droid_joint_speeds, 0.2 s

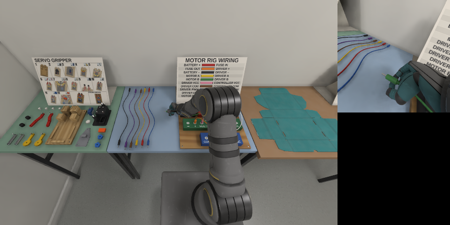R joints -8 40 2 109 -51 -18 73, 544 156 22, 0 44 -90, 100 0 0, 0, tips 15 31 89, 16 41 90, 5 37 56. Torso joints 557. Base. Head 0 52. Camera 15 159 703, 62 0 -79, 0 -100 0

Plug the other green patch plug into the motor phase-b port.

[0.02, -0.02, 0.02, 0.01, -0.02, 0.02, 0.02, 1.00, -0.001, 0.016, -0.002, 0.004, -0.017, -0.007, 0.000, 0.000, -0.007, 0.000, 0.000, 0.000, 0.00, 0.00, 0.00]
